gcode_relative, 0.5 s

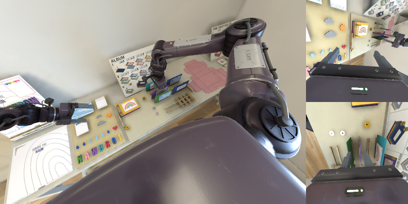R 489 -291 143, 4 0 -100, 100 0 4, 36. L 498 146 197, -1 -71 -71, 0 -71 71, 110. Base. Head -31 58. Camera 116 -36 699, 45 -27 -85, -51 -86 0

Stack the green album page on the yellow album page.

T1 G91 G1 X-32.6 Y-51.9 Z-0.4 A0.2 B-1.4 C-0.5 S35.7
T2 G91 G1 X0.1 Y-0.5 Z0.0
